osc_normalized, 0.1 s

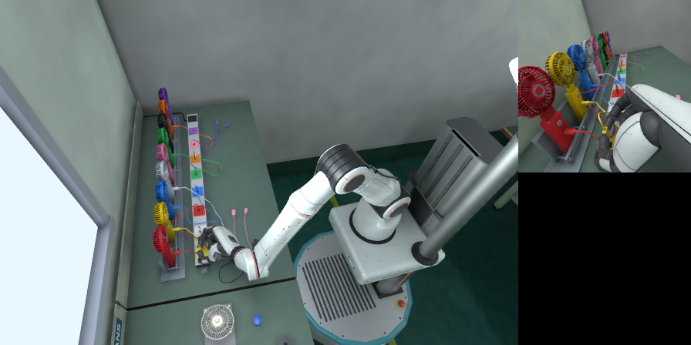R 715 -79 64, 74 -14 -66, -17 -99 1, 1, tips 24 51 154, 25 83 157, 9 64 89, -15 61 79, -32 59 72. Base. Camera 615 476 1137, -15 -62 -77, -97 25 -1

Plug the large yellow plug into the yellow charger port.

[0.000, -0.001, -0.024, 0.000, 0.000, 0.000, 1.00, 0.000, 0.000, 0.000, 0.000, 0.000, 0.000, 0.000, 0.000, 0.000, 0.000, 0.000, 0.000, 0.000, 0.000, 0.000, 0.000, 0.000, 0.000]
